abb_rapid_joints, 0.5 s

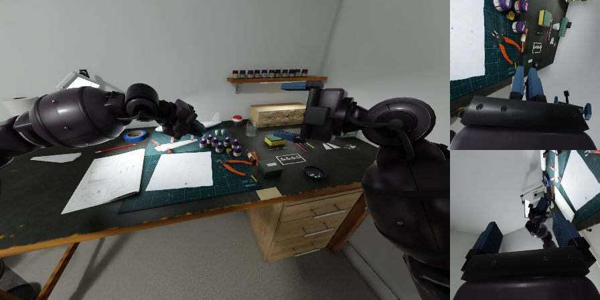R joints 94 22 -16 109 -115 61 91, 731 115 280, 21 97 -12, -24 -7 -97, 94. L joints 22 88 35 128 -108 51 96, 695 354 191, 74 -32 -60, 40 -51 76, 9. Torso joints 32. Camera 367 48 387, 72 46 -52, 54 -84 0
T_ROB_R: MoveAbsJ [94.2,21.7,-15.8,108.8,-114.6,61.4,91.0], vmax, fine, tool0;
T_ROB_R: g_MoveTo 93.5;
T_ROB_L: MoveAbsJ [21.6,87.8,34.8,128.4,-108.0,50.9,96.4], vmax, fine, tool0;
T_ROB_L: g_MoveTo 8.8;
Set_torso [32.3];

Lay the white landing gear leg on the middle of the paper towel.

T_ROB_R: MoveAbsJ [94.2,21.6,-15.8,108.7,-114.6,61.4,91.1], vmax, fine, tool0;
T_ROB_L: MoveAbsJ [15.2,90.5,36.9,128.9,-112.2,61.5,85.9], vmax, fine, tool0;
T_ROB_L: g_MoveTo 7.5;
